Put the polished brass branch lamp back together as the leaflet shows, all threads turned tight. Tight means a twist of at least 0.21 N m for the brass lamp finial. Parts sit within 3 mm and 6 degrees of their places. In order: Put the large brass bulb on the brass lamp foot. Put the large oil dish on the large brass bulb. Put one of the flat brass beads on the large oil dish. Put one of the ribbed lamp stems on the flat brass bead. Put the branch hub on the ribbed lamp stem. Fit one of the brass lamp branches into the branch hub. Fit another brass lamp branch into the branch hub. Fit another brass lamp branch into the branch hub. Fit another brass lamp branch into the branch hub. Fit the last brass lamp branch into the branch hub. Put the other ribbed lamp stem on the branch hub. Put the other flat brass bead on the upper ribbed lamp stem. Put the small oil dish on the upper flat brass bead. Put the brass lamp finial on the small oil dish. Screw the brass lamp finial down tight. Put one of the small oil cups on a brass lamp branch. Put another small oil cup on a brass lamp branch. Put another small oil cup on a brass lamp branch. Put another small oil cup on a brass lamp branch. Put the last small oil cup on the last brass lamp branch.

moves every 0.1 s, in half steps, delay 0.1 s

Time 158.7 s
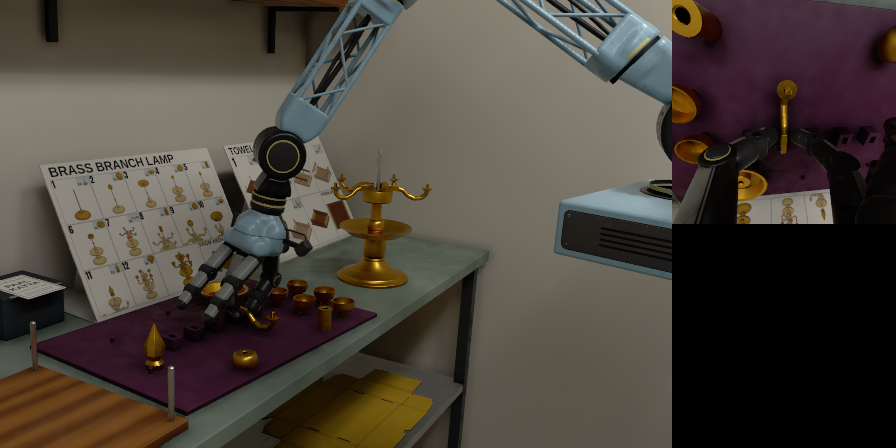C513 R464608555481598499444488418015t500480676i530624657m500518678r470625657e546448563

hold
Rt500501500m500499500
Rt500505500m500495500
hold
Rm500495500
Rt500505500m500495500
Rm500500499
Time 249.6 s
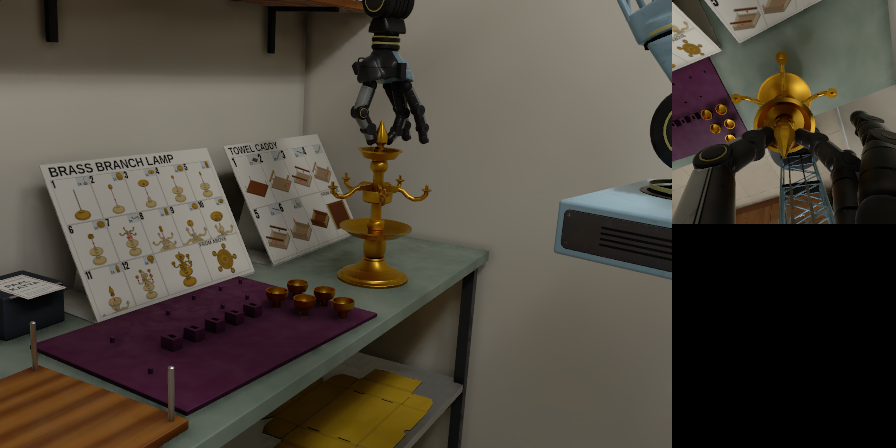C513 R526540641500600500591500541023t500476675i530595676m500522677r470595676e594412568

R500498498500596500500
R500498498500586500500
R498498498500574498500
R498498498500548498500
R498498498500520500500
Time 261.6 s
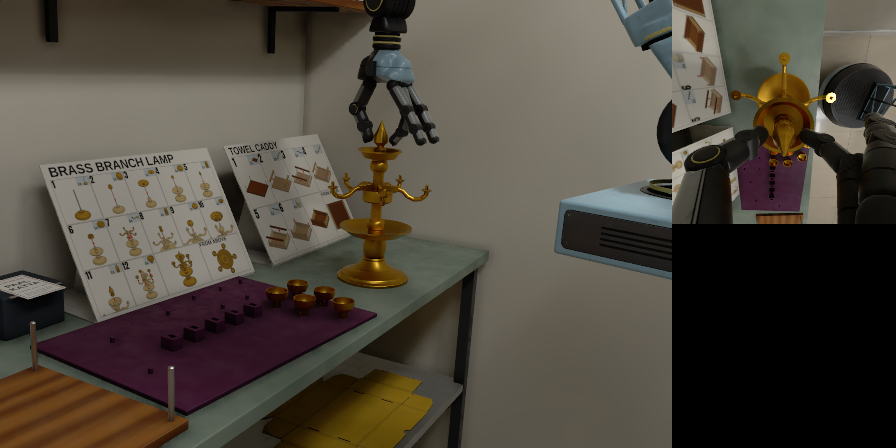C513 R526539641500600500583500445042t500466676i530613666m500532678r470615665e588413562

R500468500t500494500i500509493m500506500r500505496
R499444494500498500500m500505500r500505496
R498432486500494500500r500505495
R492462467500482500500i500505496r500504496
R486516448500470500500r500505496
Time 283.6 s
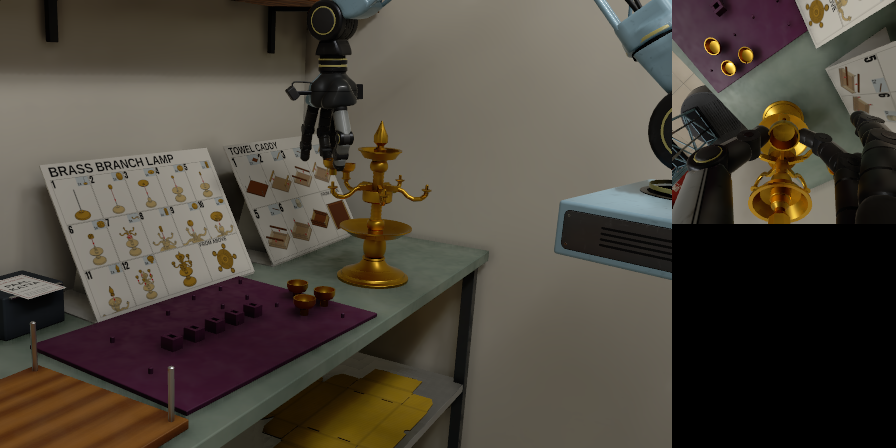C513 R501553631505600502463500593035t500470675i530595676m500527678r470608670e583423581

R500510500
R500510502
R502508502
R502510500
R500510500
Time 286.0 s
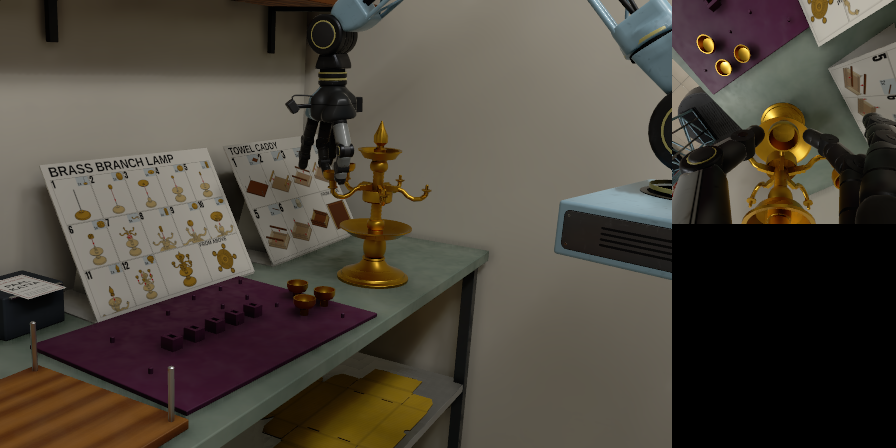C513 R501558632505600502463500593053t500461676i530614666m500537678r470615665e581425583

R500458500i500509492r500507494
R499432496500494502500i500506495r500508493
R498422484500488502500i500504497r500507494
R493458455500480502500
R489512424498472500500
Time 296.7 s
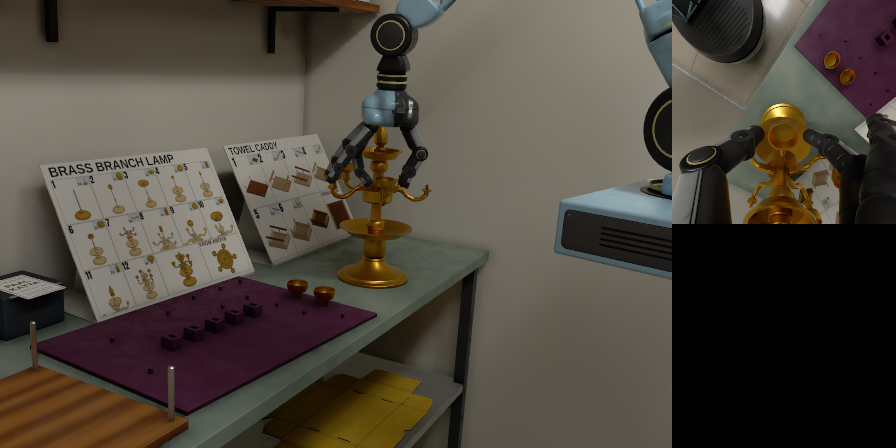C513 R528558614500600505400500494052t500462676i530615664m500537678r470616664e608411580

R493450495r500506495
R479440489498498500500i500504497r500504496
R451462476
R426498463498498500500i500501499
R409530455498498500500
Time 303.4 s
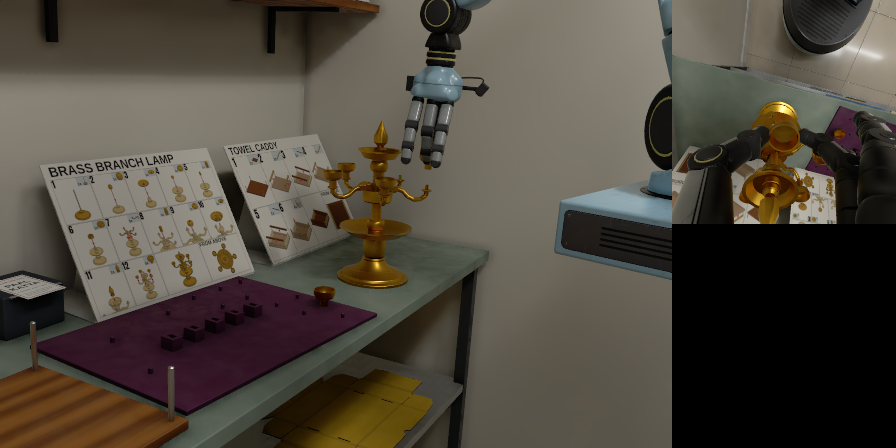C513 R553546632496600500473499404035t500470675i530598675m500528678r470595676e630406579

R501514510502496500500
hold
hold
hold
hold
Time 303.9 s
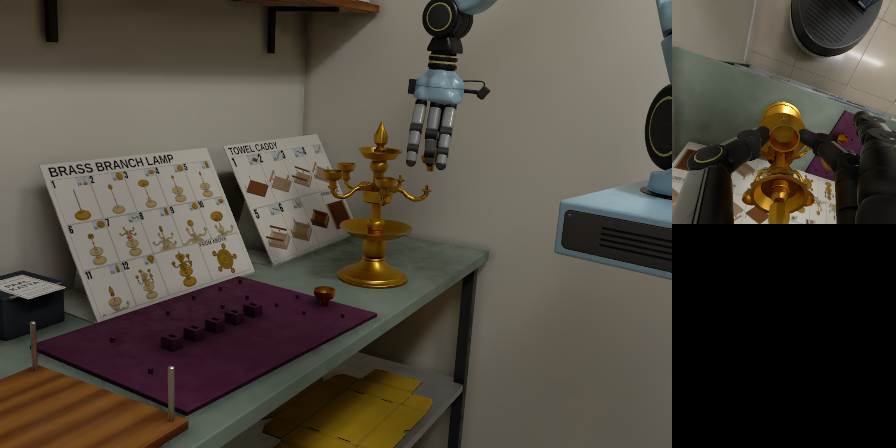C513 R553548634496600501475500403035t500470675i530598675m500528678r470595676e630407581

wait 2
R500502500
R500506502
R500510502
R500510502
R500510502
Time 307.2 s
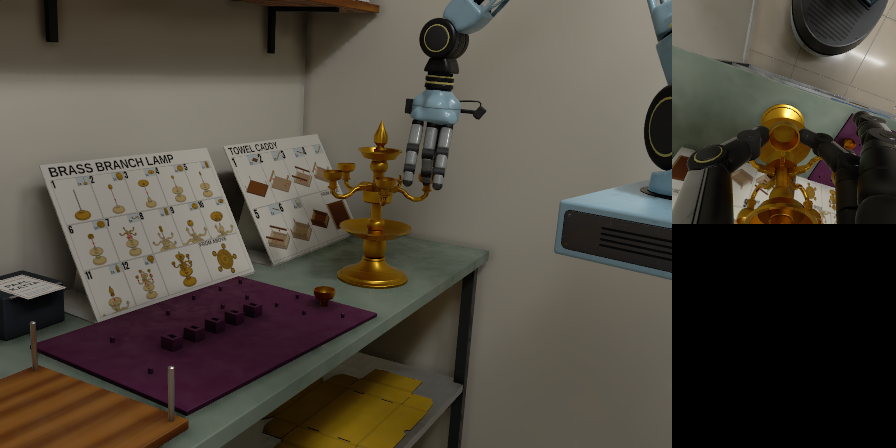C513 R552558635496600501475500403037t500469676i530598675m500529678r470595676e626411588

Rt500499500
Rm500500499
Rt500496500m500503500
Rt500492500i500512493m500507500r500513493
R500498500t500493500i500516490r500520489
R500482500t500496500i500516490m500504500
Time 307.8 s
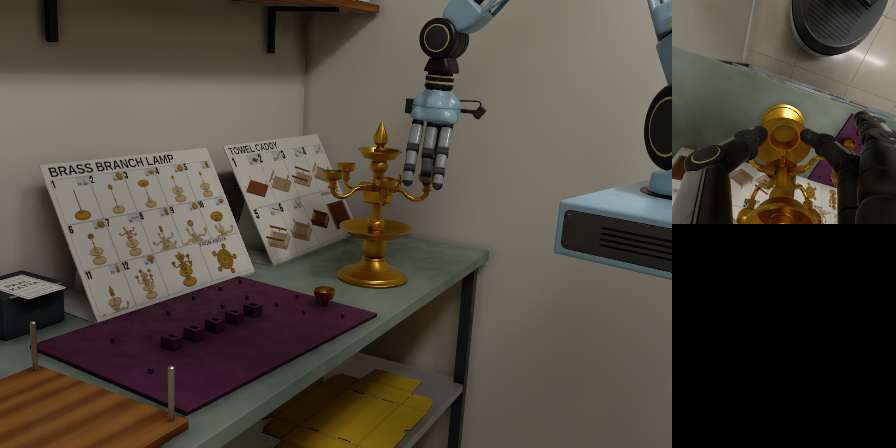C513 R552558635496600501475500403048t500463676i530604672m500534678r470601673e626411588

R500462500500502500500t500499500i500514490m500501500r500514491
R495442493500512500500i500511491r500512491
R486434484500526500500
R468448468500542498500i500504496r500506495
R451472454500552498500i500505496
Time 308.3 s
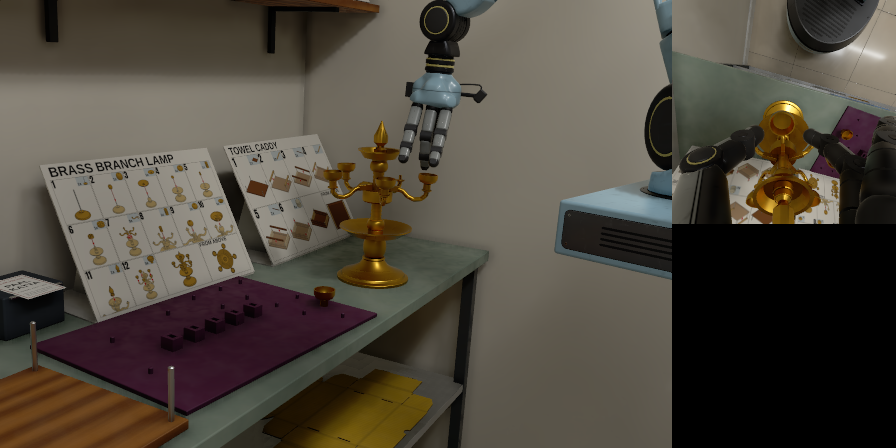C513 R550546633495600502464500407052t500461676i530621661m500537678r470623659e627406578

R442494447498556498500
R439502442498556500500
R441504440500556500500i500501499
R439504440500554498500
R439504440500554498500
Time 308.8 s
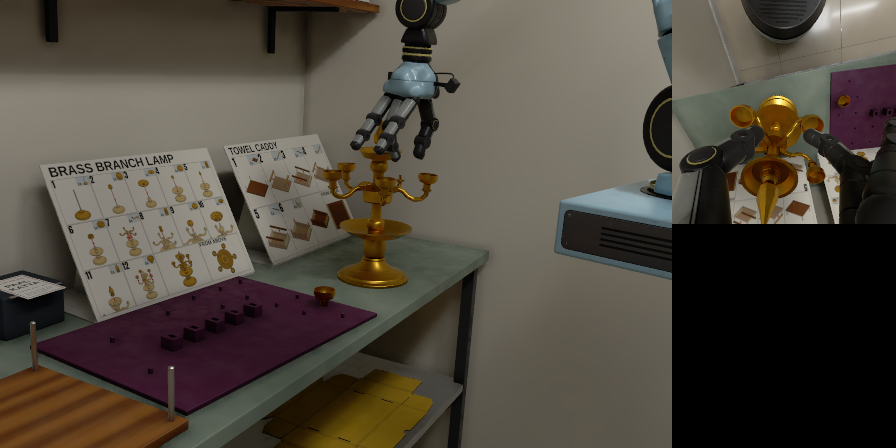C513 R536545619497600503424500435052t500461676i530625657m500537678r470625657e617406573

R439504440498556500500
R439504440498556500500
R439502440500556500500
R439504440500556500500
R439504440500556500500
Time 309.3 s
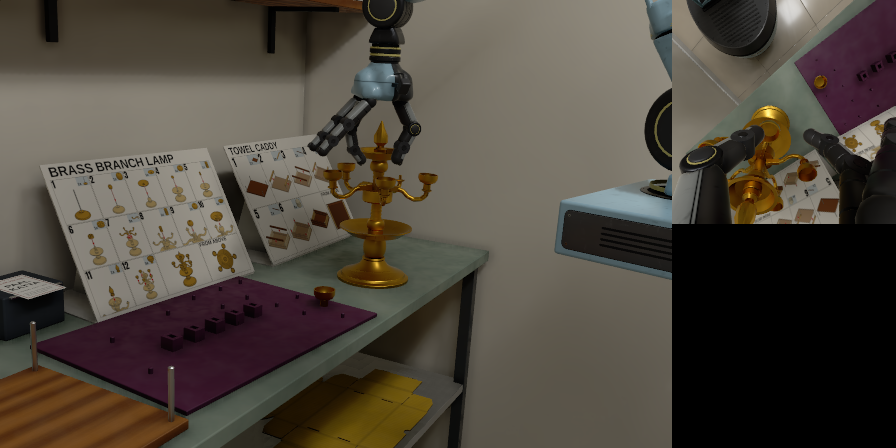C513 R520546604500600503402500480052t500461676i530625657m500537678r470625657e605408569

R439506440500556500500
R441508442500556500500
R444516445500556502500
R452532452498556502500
R462556463498556502500
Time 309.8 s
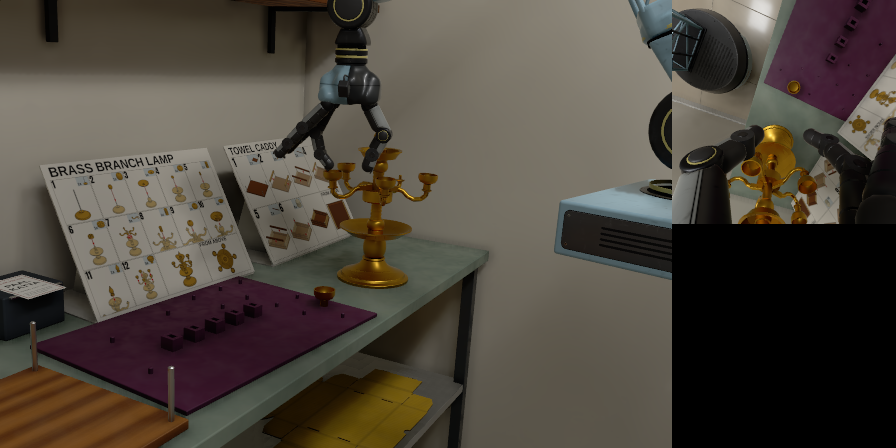C513 R505549589501600502404500530052t500461676i530625657m500537678r470625657e593411565

R473578473500554502500
R484598484500552502500
R493610493500550502500
R500618500500548502500
R502618500500546502500e434550514
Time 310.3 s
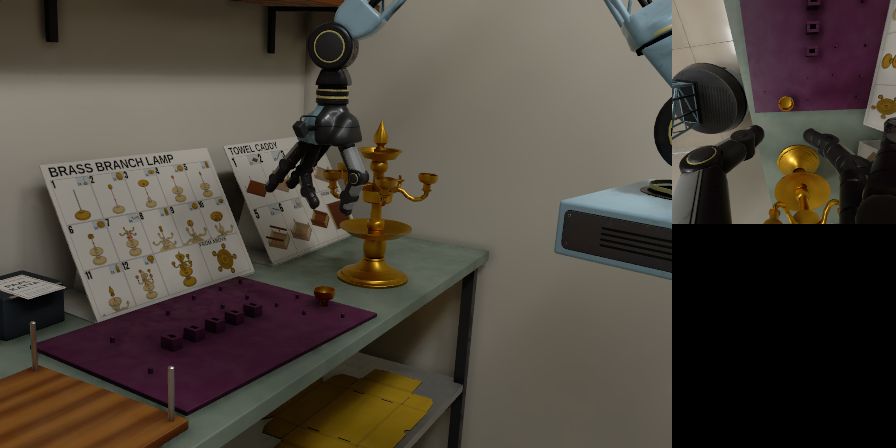C513 R499571584501600500428500570052t500461676i530625657m500537678r470625657e576421566

R504614500502542502500e434554512
R502608502502536502500e437554508
R502586500500524502500
R502562500500512502500
R502532502
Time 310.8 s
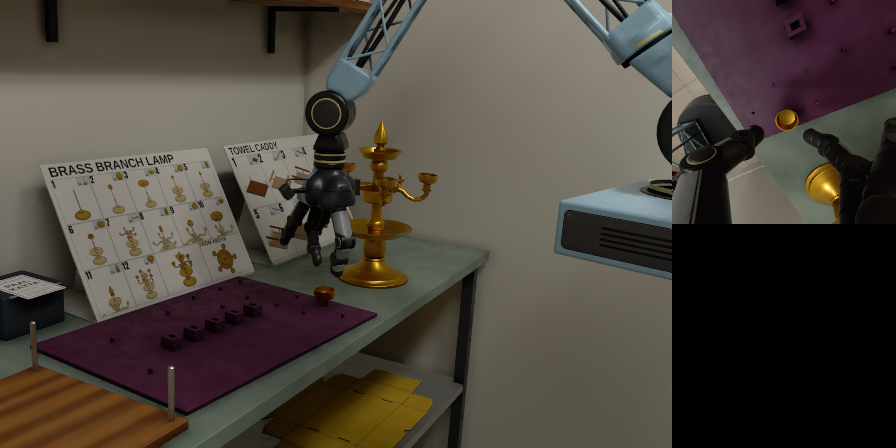C513 R499597584501600500453501588052t500461676i530625657m500537678r470625657e562433569

R502512500
hold
hold
hold
R500516504
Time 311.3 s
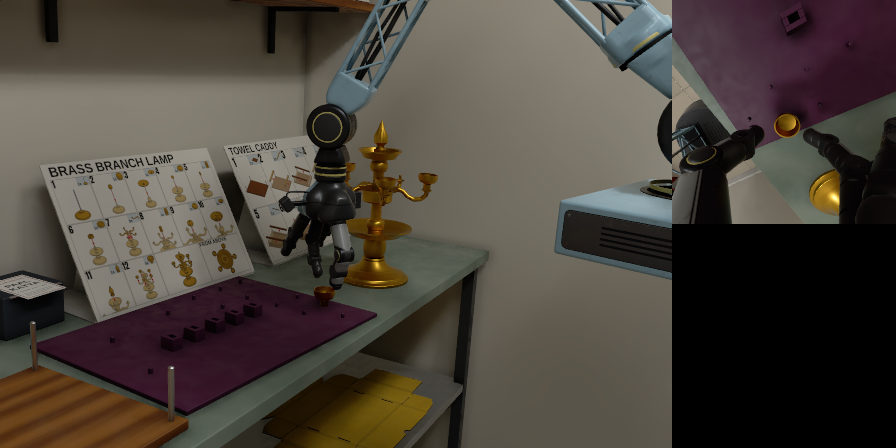C513 R500600584500600500453500588052t500461676i530625657m500537678r470625657e561434569

R497532506
R497544506
R498540502
R502524500
hold
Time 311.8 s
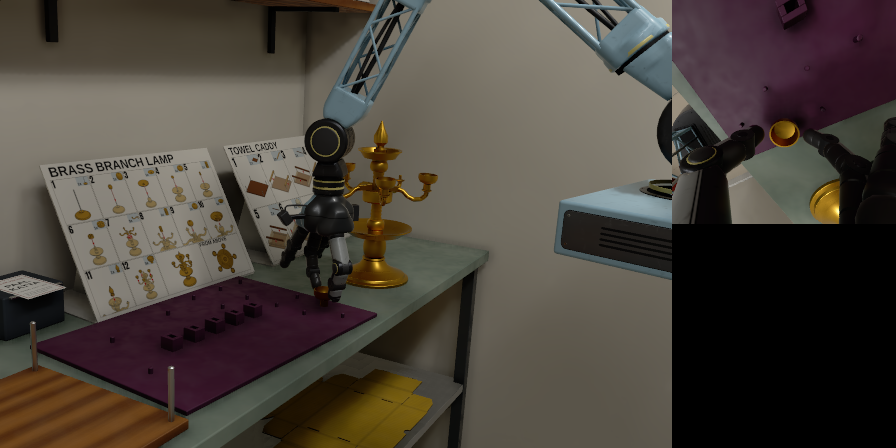C513 R499608585500600500453500588052t500461676i530625657m500537678r470625657e556440570

R500500500
hold
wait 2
Rt500502500m500498500
Rt500505500m500495500
Rt500509500m500492500
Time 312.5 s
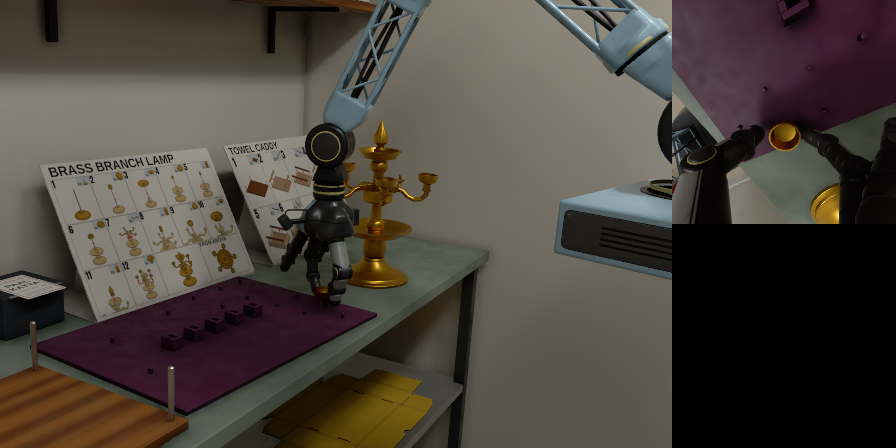C513 R499609585500600500453500588049t500463676i530625657m500535678r470625657e556440570

Rt500511500m500490500
Rt500508500m500493500
Rt500503499i500498501m500494498r500499501
Rt500507497i500494505m500485495r500495504
Rt500513495i500493506m500477491r500492507
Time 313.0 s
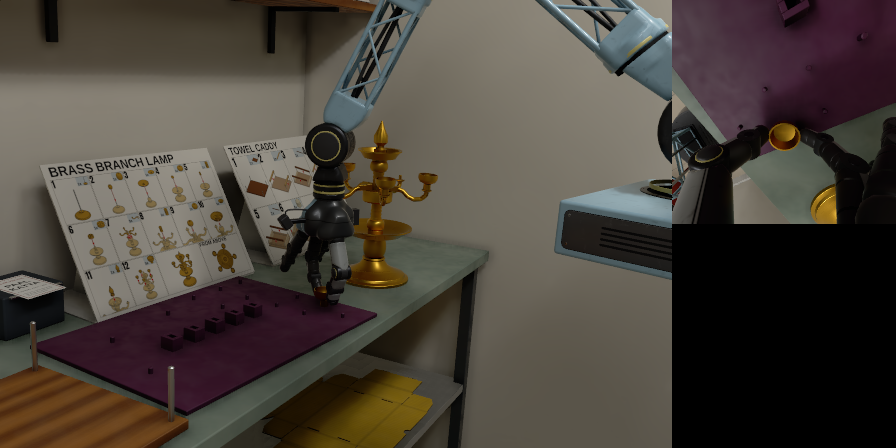C513 R499609585500600500453500588038t500469676i530622659m500529678r470623659e556440570

R500496500i500492506m500479493r500492506
R500480500t500515496i500492506m500478493r500492506
R500458500500502500500i500492506r500492506
R500428500500506500500i500492505r500492505
R500404500500510498500i500492505r500492505
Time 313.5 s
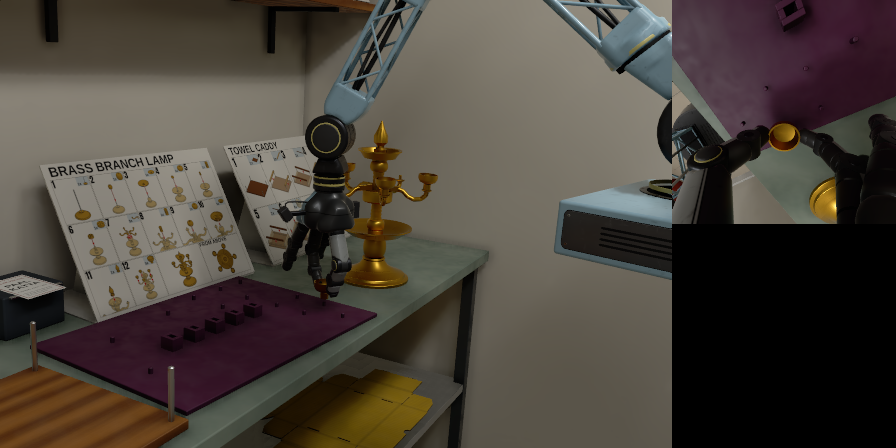C513 R499601585500600500455500589036t500470676i530610668m500529678r470611668e560435569

R500388500500518498500i500492505m500477493r500493505
R500384500500526498500i500492505r500492505
R500384500500532498500i500492504r500495503
R500384500500532498500r500501499
R500382502500532498500i500496502r500501499
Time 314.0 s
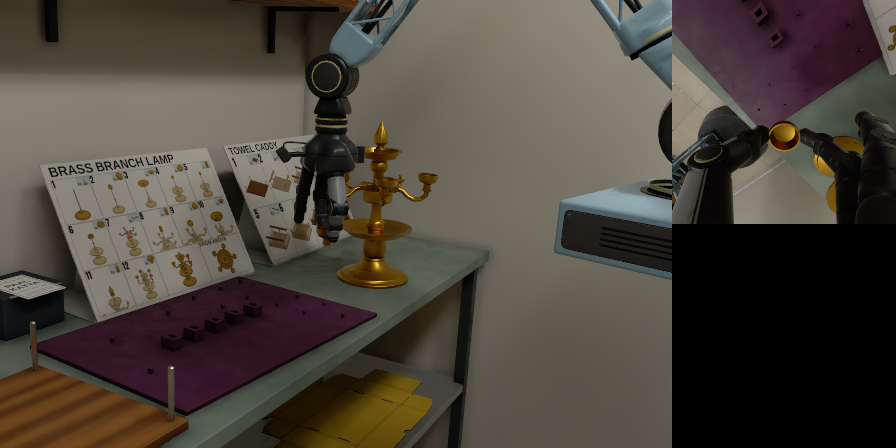C513 R499572585500600500476500597036t500470676i530598675m500529678r470602674e575420559

R498382500500532498500i500497501r500499500
R500382502500534498500
R501384504498534498500r500497502
R504390513498536498500r500496502
R511400524500536498500
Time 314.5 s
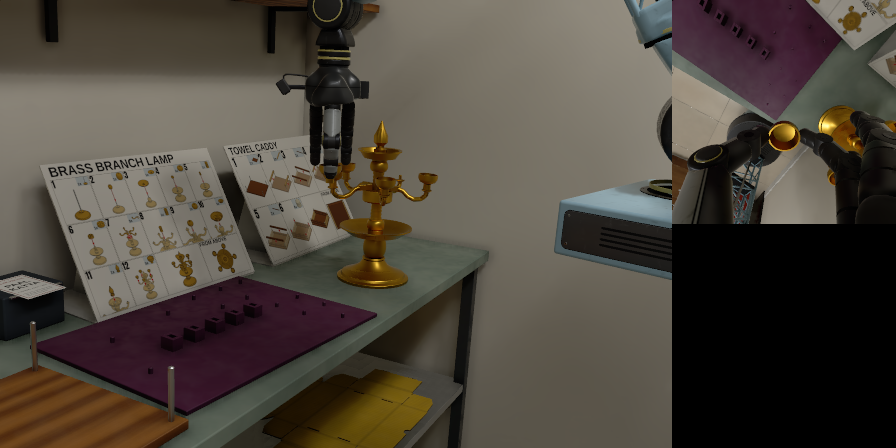C513 R500543586501600500505500600036t500470676i530595676m500529678r470599675e589410551

R518420536500538498500r500499500
R526438550500538498500r500499500
R532458564498540498500
R536470571498540498500m500477492r500497501
R537478575500540498500
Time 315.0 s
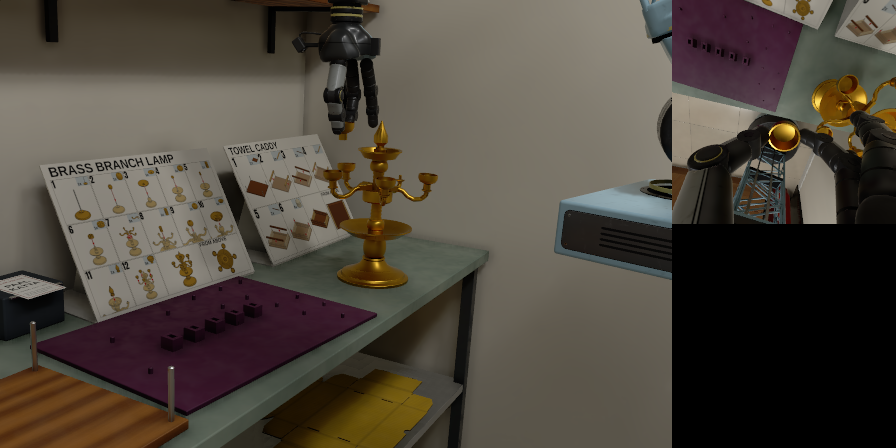C513 R507528599501600499539501592036t500470676i530595676m500529678r470596676e596406551

R537480573500538500500
R539480575500538500500
R539480575500538498500
R539480575500538498500
R537482575500538498500
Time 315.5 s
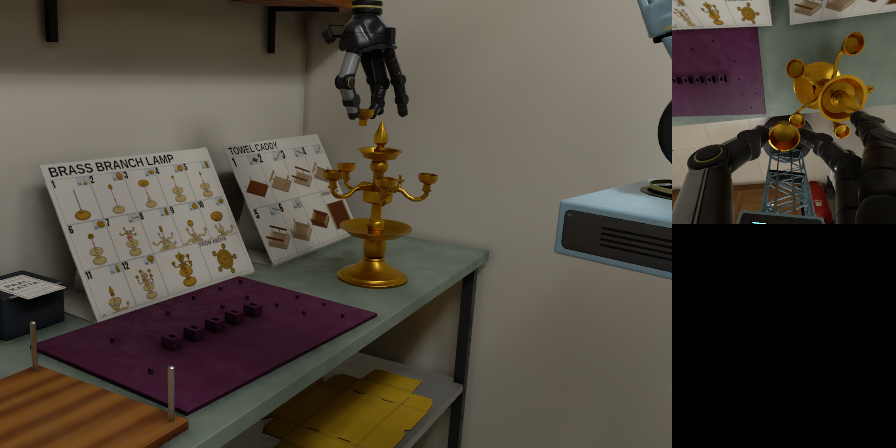C513 R516523618502600498568501573036t500470676i530595676m500529678r470595676e599406554

R539480575500538500500
R539480575500540500500
R539480573500540500500
R539480573500538498500
R539480575500538498500e503506529
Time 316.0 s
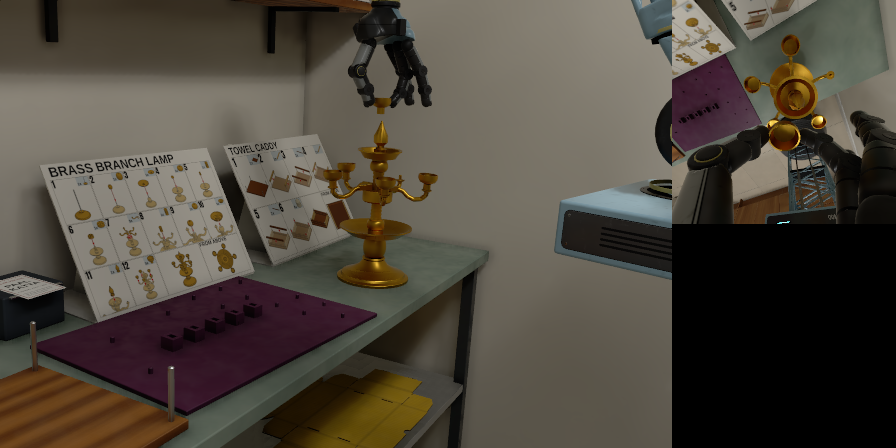C513 R527518637501600497589501546036t500470676i530595676m500529678r470595676e599407559

R537478575500538500500e502508531
R539480575500540500500
R537482573500540500500
R536492569500538500500
R535504563500538500500
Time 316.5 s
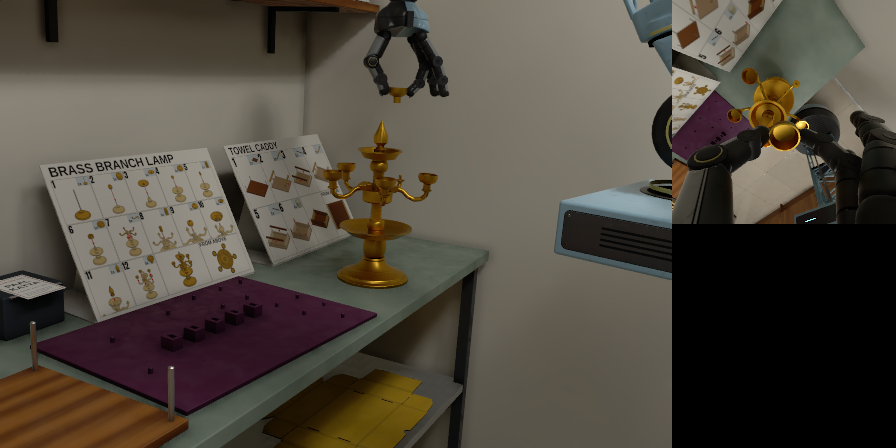C513 R536514655500600496599501513036t500470676i530595676m500529678r470595676e598409566

R530530552500538500500
R521554541500538500500
R511582526500538500500
R506600513500536498500
R504608502500532498500
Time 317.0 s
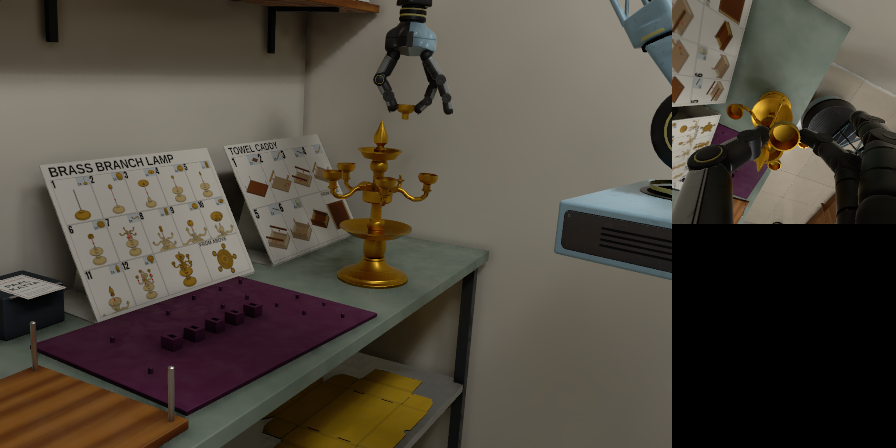C513 R541529664498600495598501479036t500470676i530595676m500529678r470595676e592415574

R502604500502526500500
R500582498502516500500
R500558498502508500500
R500528498
hold
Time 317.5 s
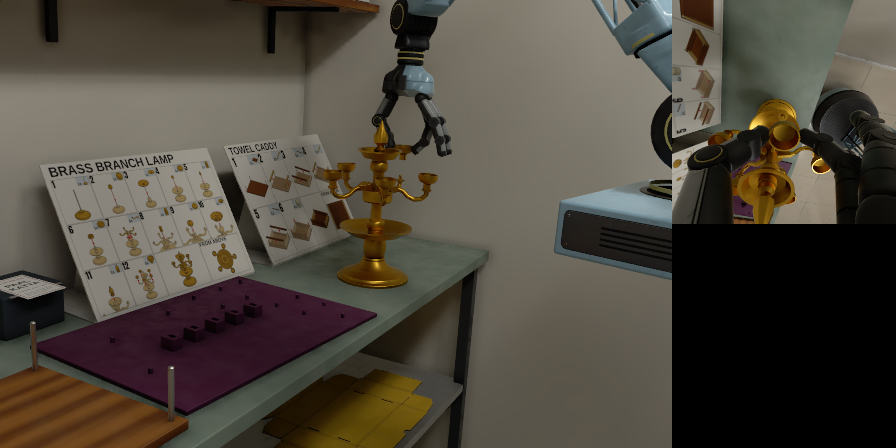C513 R541548664498600496594500466036t500470676i530595676m500529678r470595676e586420577

hold
R500498500
hold
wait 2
R500502500
R498506500
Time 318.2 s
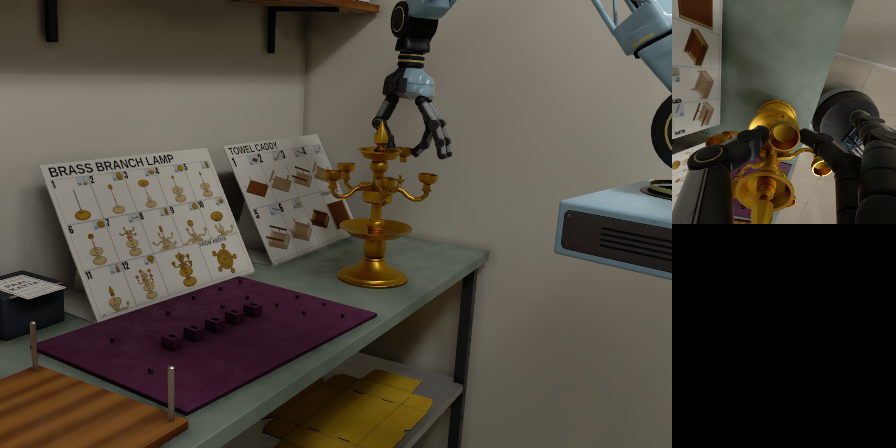C513 R541548664498600496594501466036t500470676i530595676m500529678r470595676e586420577

R498510500
R498512500498500500500
R498512500
R498510502
R498510500
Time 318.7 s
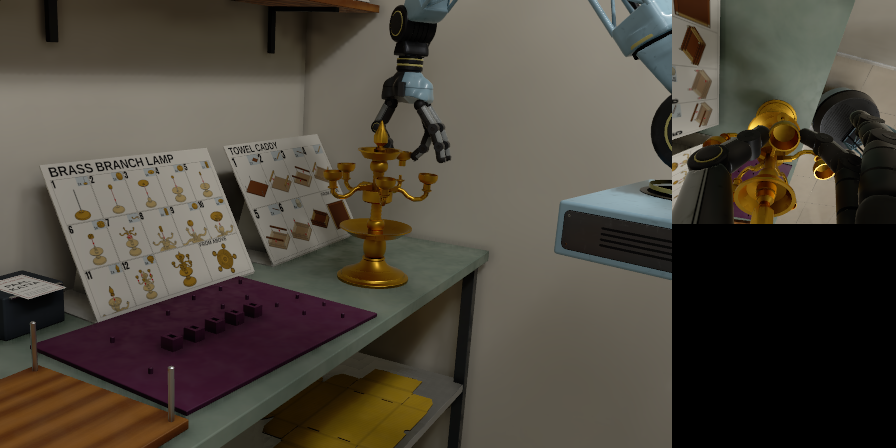C513 R541551664498600496594500466036t500470676i530595676m500529678r470595676e585421579

R498510500
R498512500
R498510500
R500510500
R500510500
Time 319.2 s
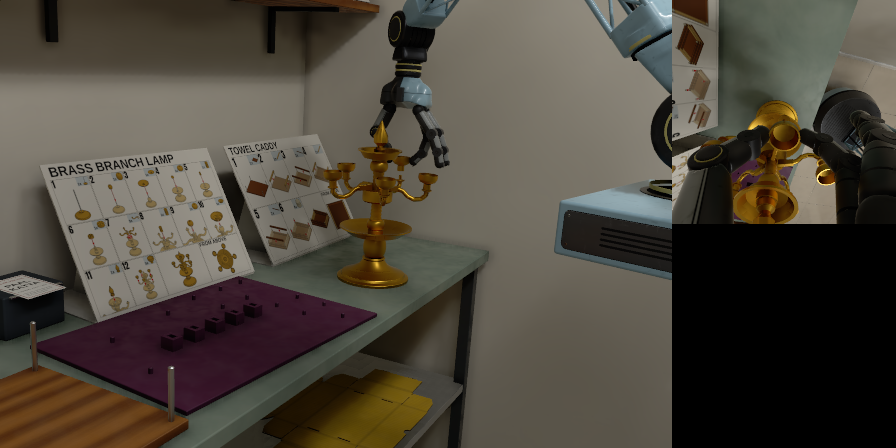C513 R540554664498600496594500466036t500470676i530595676m500529678r470595676e584422580

R500512500
R500512500
R500512500
R500510500
R500510500
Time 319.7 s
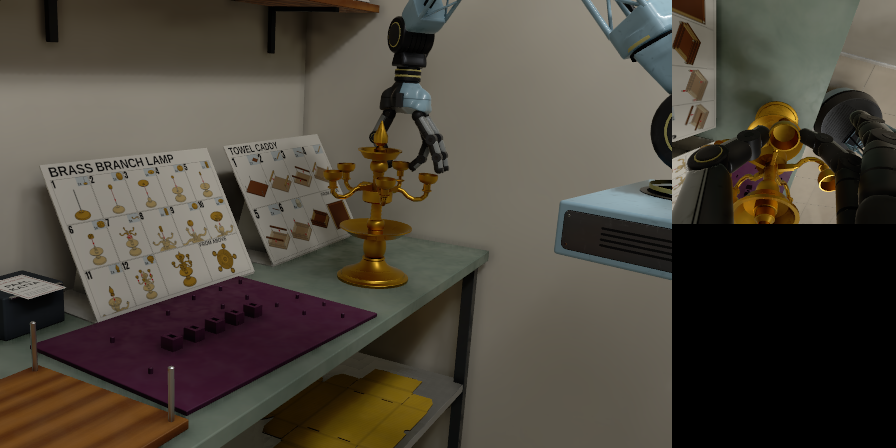C513 R540557664498600495594500466036t500470676i530595676m500529678r470595676e582423581

R500510500
R500508500
hold
hold
Rt500507498m500488497
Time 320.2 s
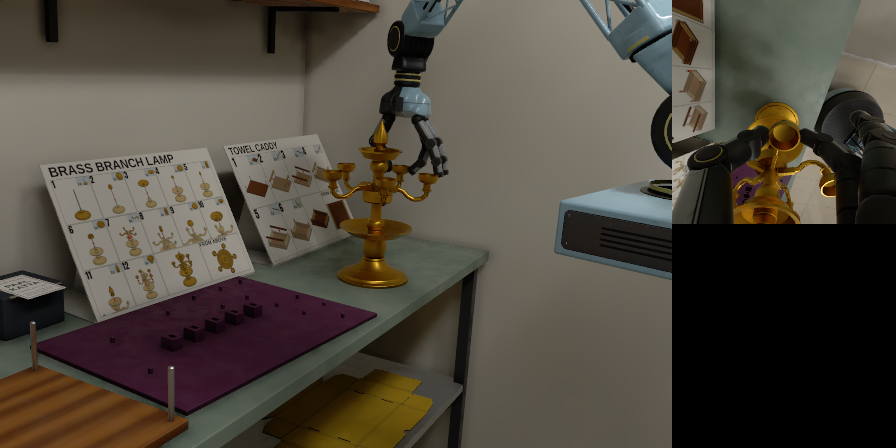C513 R540558664498600496594500466036t500470676i530595676m500529678r470595676e582424581

R500500500t500501500m500499500
Rt500499500m500501500
hold
Rt500499500m500500499
Rt500499500
Rt500495500i500502499m500504500r500502499
Rt500492500i500514492m500506500r500515492
R500490500t500494500i500520489r500520489
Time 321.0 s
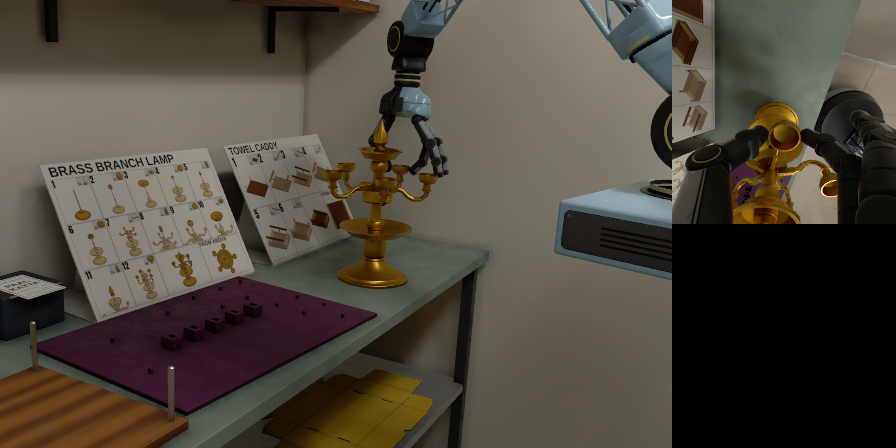C513 R540558664498600496594500466044t500466676i530596675m500533678r470596676e582424581

R500474500i500518490m500503500r500520488
R507452493t500499500i500513491r500515489
R517434478i500510492r500510492
R529424461i500508493r500507494
R538422450
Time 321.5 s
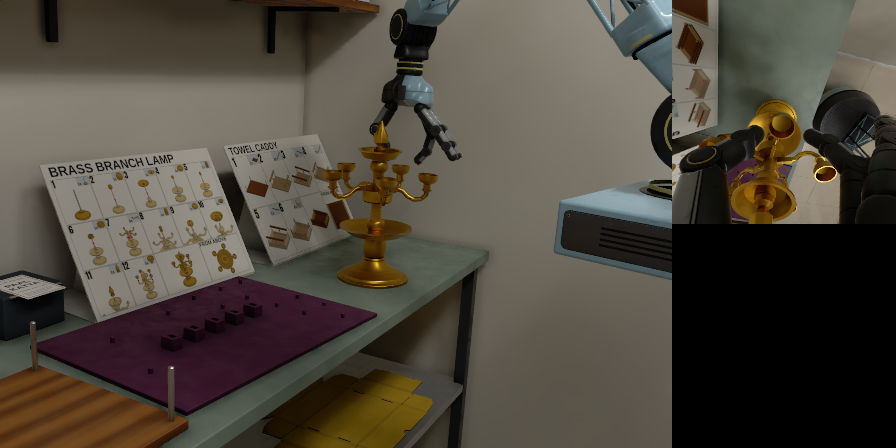C513 R542548662498600496594501466052t500461676i530621660m500537678r470622660e588417574

R547424443
R550424440r500501499
R547426441
R545430445
R538442452
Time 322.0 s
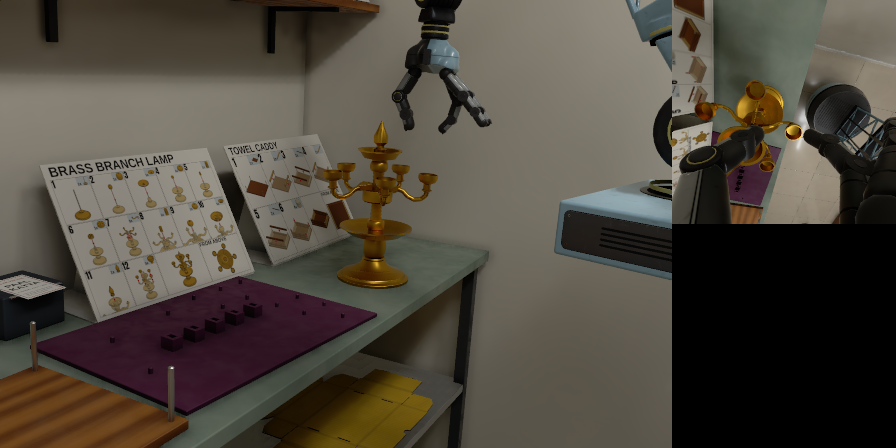C513 R554529647497600496594501466052t500461676i530624657m500537678r470624657e606405559

R528456465
R517474478
hold
R502498498
hold
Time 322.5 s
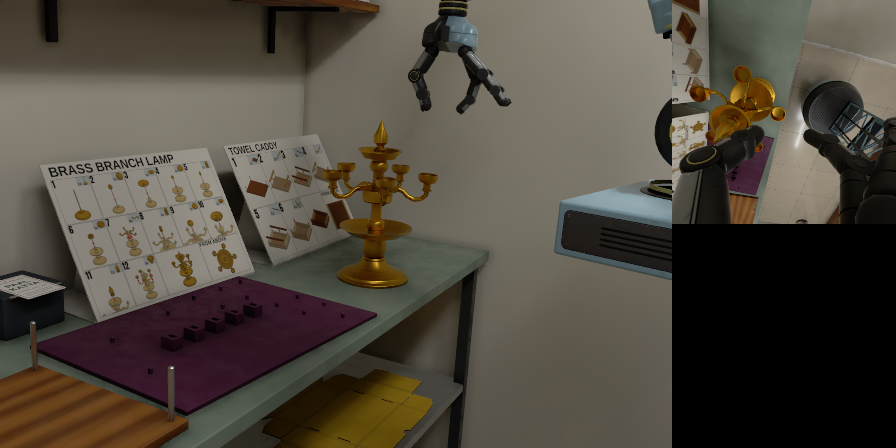C513 R559521641498600496594501466052t500461676i530624657m500537678r470624657e612402554

hold
hold
hold
hold
hold
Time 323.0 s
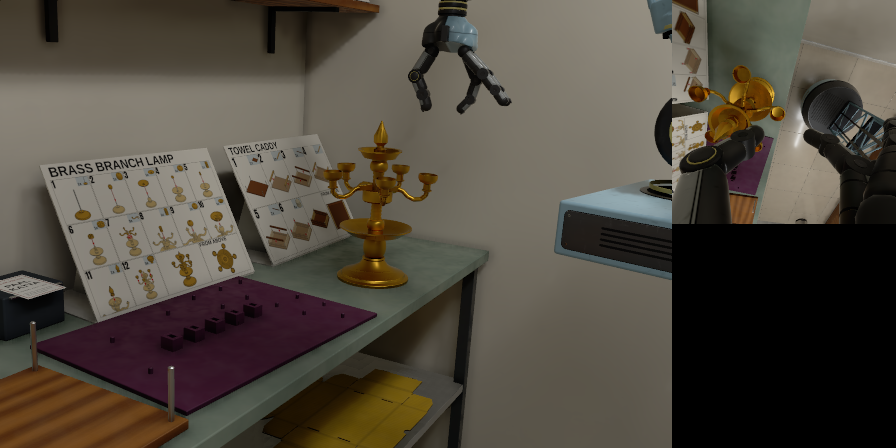C513 R559521641498600496594500466052t500461676i530624657m500537678r470624657e612402554

hold
hold
hold
hold
hold
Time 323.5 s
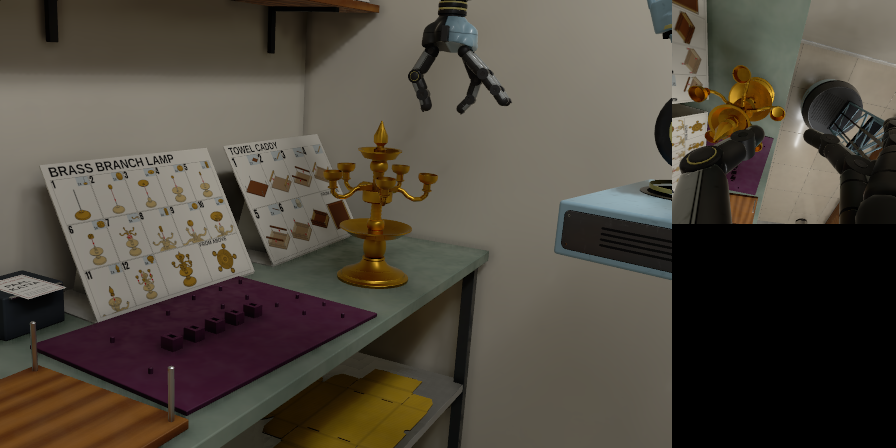C513 R559521641498600496594500466052t500461676i530624657m500537678r470624657e612402554

done
